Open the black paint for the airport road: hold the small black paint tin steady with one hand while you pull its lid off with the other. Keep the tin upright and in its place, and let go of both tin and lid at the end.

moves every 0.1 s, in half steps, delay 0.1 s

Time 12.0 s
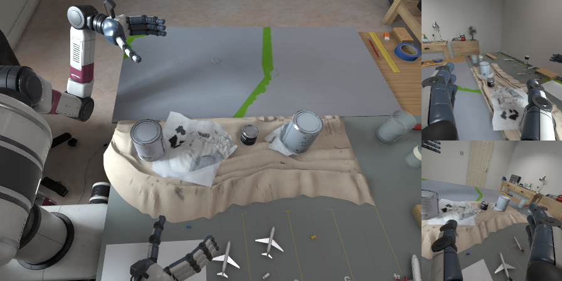C558 R495655284551507586581464454126t500425645i523574647m500574647r477574647e452594180 L463627420592507461460507408126t500576645i523426647m500426647r477426647e387691407

hold
R500508500 L502508499e490502503
R502526499501500502500e516516503 L504524501501500502500e475512506
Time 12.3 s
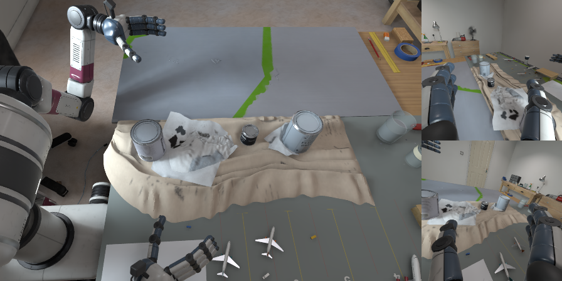C558 R495655284551507586581464454126t500425645i523574647m500574647r477574647e452594180 L463627420592507461460507408126t500576645i523426647m500426647r477426647e387691407

R503544501499500504500e526532502 L506540500499500504500e465524509
R504554501e530544501 L506552500e462530506
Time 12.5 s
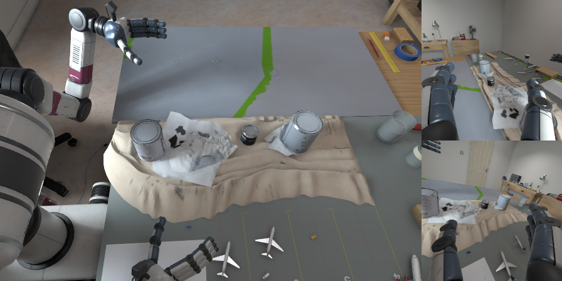C558 R495659284551508586582465454126t500425645i523574647m500574647r477574647e454596180 L464631420592508461460507408126t500576645i523426647m500426647r477426647e384692407

R502558499501500502500e532550500 L502554499e464534499
R500550500e529548499 L500550500500500500500e470534497
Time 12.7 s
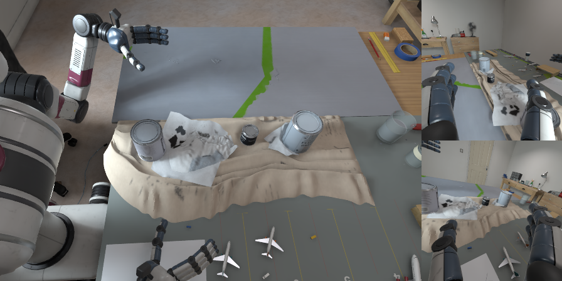C558 R496665284551509586582466454126t500425645i523574647m500574647r477574647e457601180 L465637420592509461460506408126t500576645i523426647m500426647r477426647e380695408

R500540500e523544494 L500542500e479530500
R500538500e522542495 L500538500e481528500
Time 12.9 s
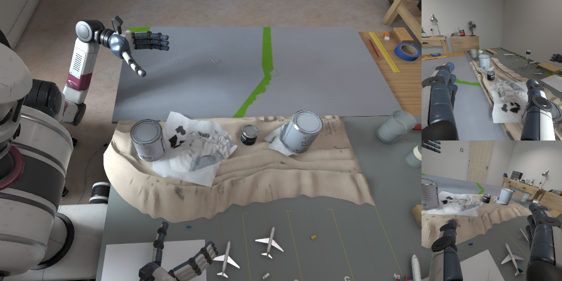C558 R496671284551509586582467454126t500425645i523574647m500574647r477574647e460606180 L464643420592510461460506408126t500576645i523426647m500426647r477426647e377699408

R500550500499500504500e527548498 L498536501e480528498
R503570501499500509500e534560500 L496536501499500498500e480526496
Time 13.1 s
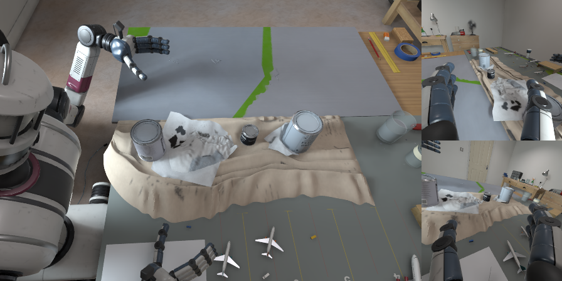C558 R496675284551509586583467454126t500425645i523574647m500574647r477574647e463611180 L464647420592510461460506408126t500576645i523426647m500426647r477426647e375702408

R504576501499500511500e534566500 L496532499501500496500e477524495
R503558501501500510500e523554494 L496520499e479518500
